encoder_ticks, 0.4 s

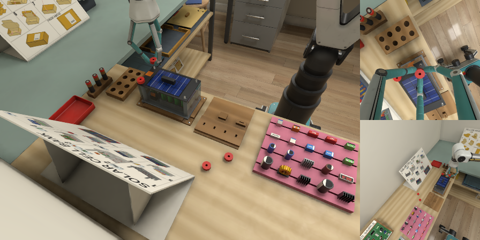R joints 71 98 -52 123 100 -99 -93, 392 -523 960, 0 0 -100, -50 87 0, 20, tips 0 -16 199, 14 8 199, -15 9 199. Torso joints 272. Base. Camera 872 -144 1409, -52 -32 -79, -45 89 -7
2856,3164,1460,3448,3183,918,988,20,0,-16,199,14,8,199,-15,9,199,272,0,0,2048

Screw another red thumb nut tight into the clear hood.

2856,3167,1452,3445,3184,923,982,6,0,-9,197,4,2,196,-6,2,195,272,0,0,2048
